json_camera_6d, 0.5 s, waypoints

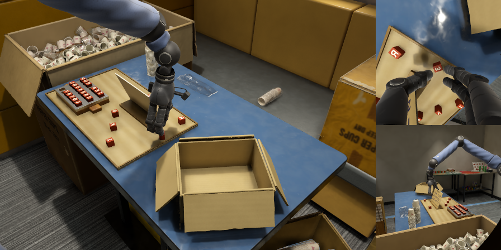R -95 1 1091, -13 80 59, -32 53 -79, 24, tips 0 -24 177, 15 22 178, -15 22 178. Base. Camera 1492, 0 -78 -62
{"arm": {"position": [-0.095, 0.001, 1.091], "rotation": [0.937, 0.295, -0.188, -0.324, 0.527, -0.786], "gripper": 0.024, "thumb": [0.000, -0.024, 0.177], "index": [0.015, 0.022, 0.178], "middle": [-0.015, 0.022, 0.178]}, "base": [0.000, 0.000, 0.000]}

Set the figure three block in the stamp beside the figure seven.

{"arm": {"position": [-0.095, 0.011, 1.099], "rotation": [0.936, 0.297, -0.191, -0.327, 0.526, -0.785], "gripper": 0.024, "thumb": [0.000, -0.025, 0.177], "index": [0.015, 0.022, 0.179], "middle": [-0.015, 0.021, 0.178]}, "base": [0.000, 0.000, 0.000]}
